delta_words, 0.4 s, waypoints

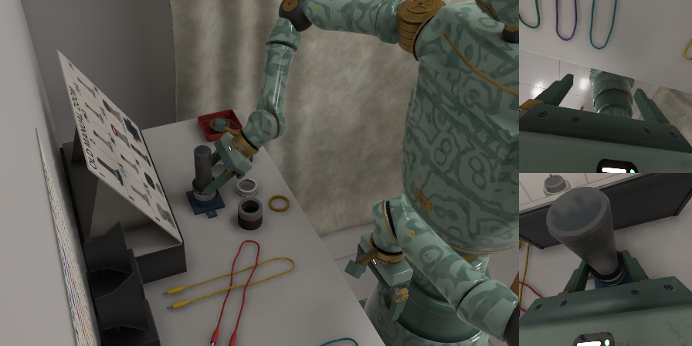R -113 1004 1050, -71 65 -27, -36 0 93, 59. L 251 956 692, 0 100 0, -40 0 92, 110. Base. Camera 1874, 1 68 73, 100 -2 0

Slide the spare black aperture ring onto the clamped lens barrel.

R down 1 near 1 open 21 L right 0 B500500500
